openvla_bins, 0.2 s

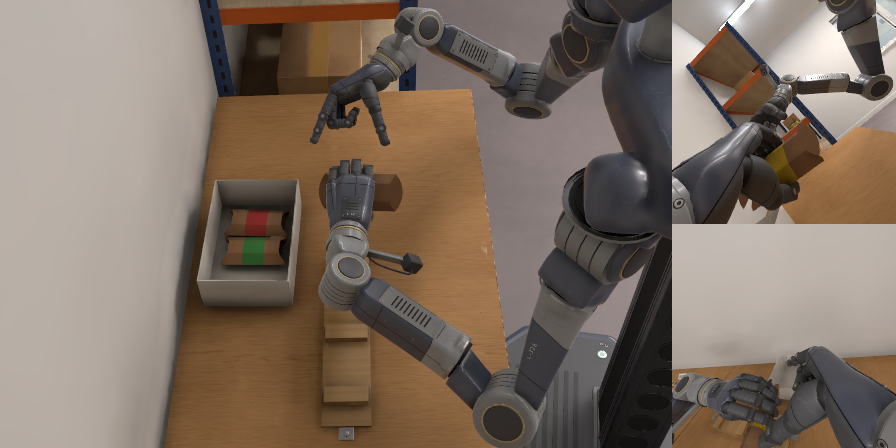R 23 -145 1441, -4 99 -16, -100 -3 4, 72, tips 15 -13 123, 15 106 124, 6 43 74, -10 41 66, -21 39 59. L 44 -55 1459, 4 -15 99, -7 99 15, 39, tips 16 -20 124, 21 -77 125, 4 -71 124, -13 -77 121, -27 -82 109. Base. Camera 1993, -5 -65 -76

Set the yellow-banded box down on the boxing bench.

141 117 148 176 132 125 191 128 128 128 128 128 128 128 128 128 128 128 128 128 128 128 147 134 161 76 128 130 64 128 128 128 128 128 128 128 128 128 128 128 128 128 128 128 128 128 128
